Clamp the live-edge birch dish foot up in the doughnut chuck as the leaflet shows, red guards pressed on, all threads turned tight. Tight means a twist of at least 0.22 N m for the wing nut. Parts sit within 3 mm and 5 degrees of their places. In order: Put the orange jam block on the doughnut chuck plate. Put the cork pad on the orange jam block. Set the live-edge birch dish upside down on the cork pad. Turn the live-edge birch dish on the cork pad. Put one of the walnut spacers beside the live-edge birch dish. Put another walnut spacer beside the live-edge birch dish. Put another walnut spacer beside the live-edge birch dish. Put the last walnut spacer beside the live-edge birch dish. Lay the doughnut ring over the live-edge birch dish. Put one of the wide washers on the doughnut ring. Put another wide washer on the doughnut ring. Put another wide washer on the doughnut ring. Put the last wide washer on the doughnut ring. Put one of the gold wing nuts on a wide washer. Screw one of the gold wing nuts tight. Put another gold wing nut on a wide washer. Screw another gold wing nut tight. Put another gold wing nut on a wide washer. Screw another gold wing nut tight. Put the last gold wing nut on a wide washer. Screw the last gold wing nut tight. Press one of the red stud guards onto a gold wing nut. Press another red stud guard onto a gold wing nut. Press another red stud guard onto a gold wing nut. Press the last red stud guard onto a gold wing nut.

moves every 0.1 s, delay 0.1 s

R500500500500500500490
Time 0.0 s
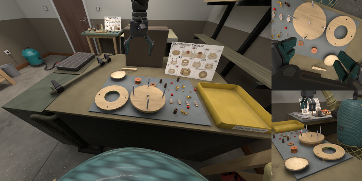C543 R504550375500600499401501513112e585467291

R499503510500491500500
R498508526500478500487
R498520537500472500500
R498532538500473500494e503531541
R497539534501475500500e503532539
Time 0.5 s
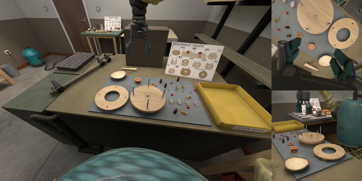C543 R503556387500600499402500481091e585474300

R498543530501476500494e502531535
R498546526501477500500e502530531
R499549522501478500500e503530529
R499550517501479500500e504529526
R499550513501480501500e504529523
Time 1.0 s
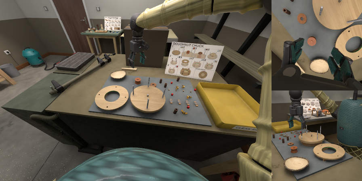C543 R502580401501600499419500441081e586491320

R500548508501481501500e505527520
R501545505501482500500e505525517
R500532502501488500500
R499514500500495500500
hold
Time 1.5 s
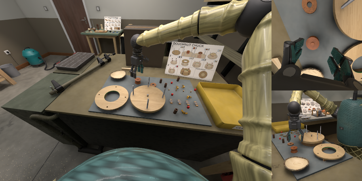C543 R502602404500600500440500420081e588505330

hold
R501503501501500500493
R503514505
R506524508500501500496
R505527509e501515510
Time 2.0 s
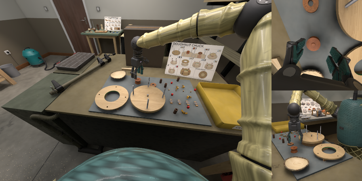C543 R503606406500600500441500420072e588506331

R503524506
R502521502
R501518501
R500517500
R499516499
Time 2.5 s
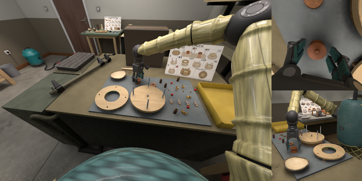C543 R504618408500600500440500420072e587512335

R499510500
R500503500500500500468
hold
hold
hold
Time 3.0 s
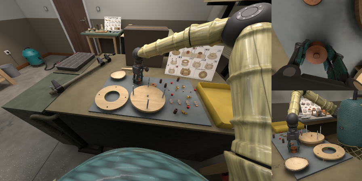C543 R504622408500600500440500420050e587514336

hold
hold
R500478498e505492494
R501456495e508482486
R502445489e510475481
R503448483500500500500e511474479
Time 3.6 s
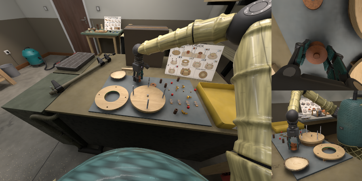C543 R504613407500600500440500420050e588510333

R505451478e513473476
R507455471e516474473
R509458465e519475471
R509463460e520477470
R510469455e522479469
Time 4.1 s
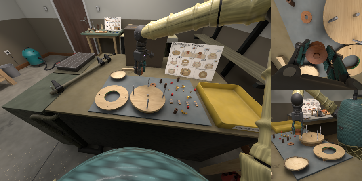C543 R508587394500600501440501420050e597495320

R511476452e523481468
R512484449e524484468
R513493448e524488469
R512507449499501500500e523492474
R511520453e519497481
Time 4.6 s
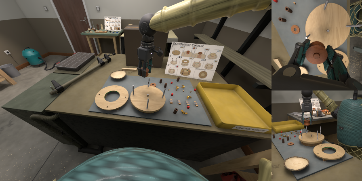C543 R514576368500600501440501420050e610485302

R508533464e512502493
R505540476e506507503
R503537487e500507508
R501528495e498506509
R500518497e498505508
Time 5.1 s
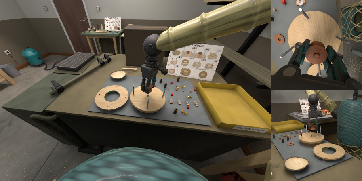C543 R518592351500600500439500421050e615486298

R500513498
R500508499
R500504500
R500502500
hold
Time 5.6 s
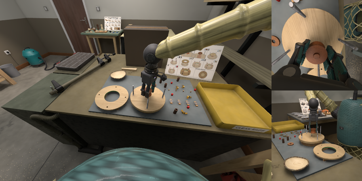C543 R518599350500600500439500421050e615488301

hold
hold
R503506506
R505512512
R504512510
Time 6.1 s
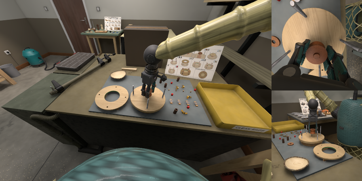C543 R519601352500600500439500421050e615488302

R501507503
R499503499
R499502499
R500503500
R500503500
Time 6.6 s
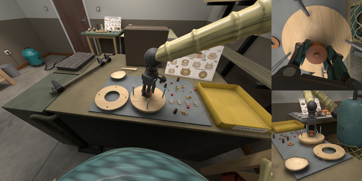C543 R520604353500600500439500421050e614490304

R500502500
hold
hold
hold
R500503500
R500506500
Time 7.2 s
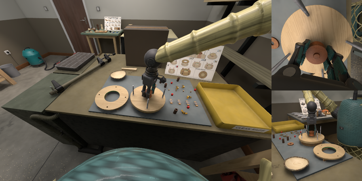C543 R520605353500600500439500421050e614490304

R499507500e500505505
R499506500
R500504500
hold
hold
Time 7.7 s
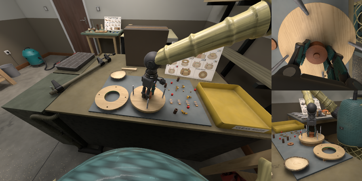C543 R520608353500600500439500421050e614492306

R500500500500500500518
hold
hold
hold
hold
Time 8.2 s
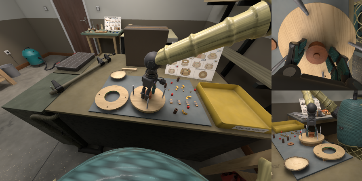C543 R520608353500600500439500421068e614492306

hold
R499480500
R500459502e507489482
R504448510500500500503e509491481
R509451520500500500505e508495487
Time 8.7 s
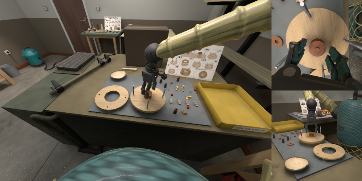C543 R520597354500600501439500421068e615489302

R513456533e506499494
R515463541e502503501
R518473548e499507508
R520484551499500499505e497510515
R520502552e496515521
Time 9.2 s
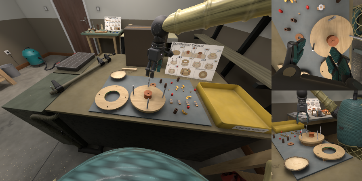C543 R528577375499600500439500421076e618489299

R519520549e496519524
R515538539e497522524
R511549529e498522523
R507553519e499522521
R504553512e499520518
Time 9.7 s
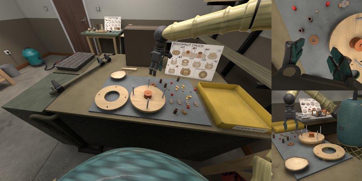C543 R536593396500600499439499421078e616500312

R502552506e499519516
R501546503e499517514
R500528502501501500500e500511508
R500510500
R500500499501500500500
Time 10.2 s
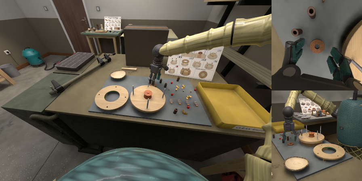C543 R537614398500600500439500421078e615509320

hold
R500502500500500500494
R499510500
R499519499
R499520499
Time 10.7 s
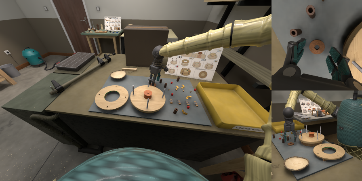C543 R537617398500600500439500421072e615509321

R499515499
R500507499
R500502500500500500468
hold
hold
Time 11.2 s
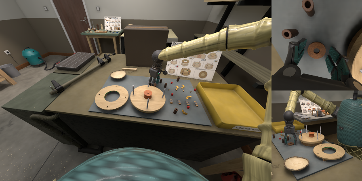C543 R537622398500600500439500421060e614512323

hold
hold
hold
R499476498e504492492
R498451496e506482484
R497440491e504475479
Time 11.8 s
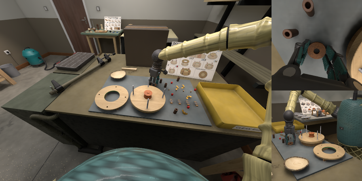C544 R537619398500600500439500421050e615510321

R495442487e502475478
R492445481e502475477
R489448473e502475476
R485456463e502476475
R482465455e503478474
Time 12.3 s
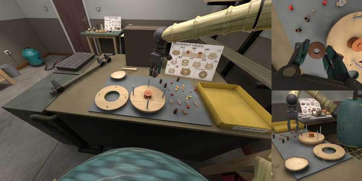C543 R534588389500600501439500421050e617497309

R480480450499499500500e502481476
R478494446e501484480
R479512447e499489487
R482525454e497494495
R488530470e497500503
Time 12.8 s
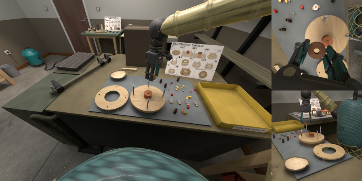C543 R523580363500600501439501420050e618487297

R494529486e497504508
R498523495e498505508
R499515497e499503505
R499509497e499501503
R499505498e499501502
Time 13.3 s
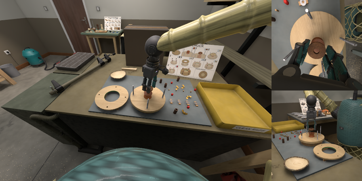C543 R520593354500600500439500420050e616487299

hold
hold
hold
R500507500
R500514499
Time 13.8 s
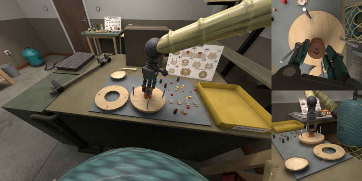C543 R520595354500600500439500420050e616488300

R501513499
R501507499
R500503500
R499503500
R499503500
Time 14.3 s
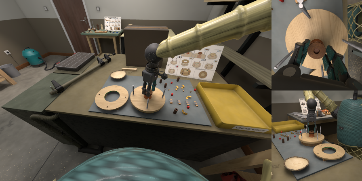C543 R520600353500600500439500421050e615489302

R500503500
hold
hold
hold
R499500500500500500517
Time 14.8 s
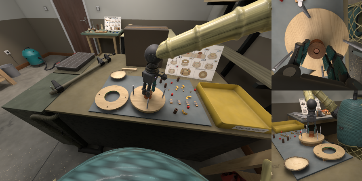C543 R520600353500600500439500420050e615489302

hold
hold
R500500499
hold
hold
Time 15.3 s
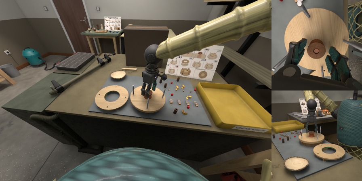C543 R520601353500600500439500420067e615489302

hold
R497482503498507502497e505499496
R493465507495516505493e506497492
R485465515493524508500e500498497
R477474525492530511495e494502506
R469485534492533513500e489505514
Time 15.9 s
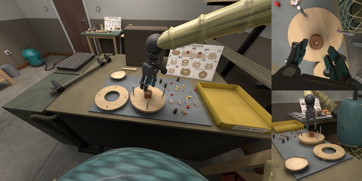C543 R517590357493600495424491436060e615488301

R465491539493534514496e486505517
R463497541495534515500e484505517
R462501543498534516495e484504515
R462506544500535516500e480500513
R463509543502535516496e474495511
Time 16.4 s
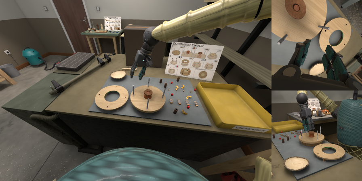C543 R498585377465593497407464493045e607490308

R463513542504534515500
R465516540506533514500
R471517533507530512500e443478499
R477517526507526510500
R481518522507523509500
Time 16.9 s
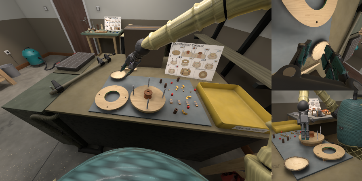C543 R480593399450581530430442542041e585483312

R485519517507521508500
R489521512507520506500
R492521510508520505500e411491484
R495517508507516504500e429498488
R499509505504509502500e462501493
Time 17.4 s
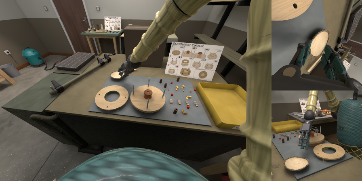C543 R472603408457570558459428556041e544475307

hold
hold
hold
hold
R499513502500500499485
